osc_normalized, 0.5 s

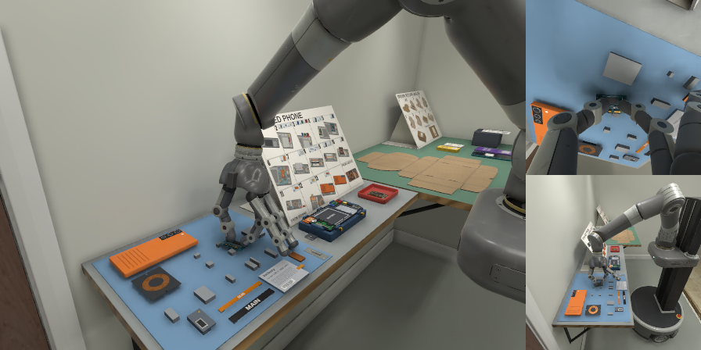R 565 245 831, 1 20 -98, -97 -24 -6, 13, tips 0 -18 176, 30 121 160, 0 18 178, -30 124 157. Base. Camera 131 664 1183, 61 -72 -33, -76 -65 -1

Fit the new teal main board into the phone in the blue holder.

[-0.001, 0.003, 0.041, 0.000, 0.000, 0.000, 1.00, 0.000, 0.010, -0.005, 0.000, -0.067, 0.058, 0.000, -0.016, -0.005, 0.000, -0.079, 0.058, 0.000, 0.000, 0.000]
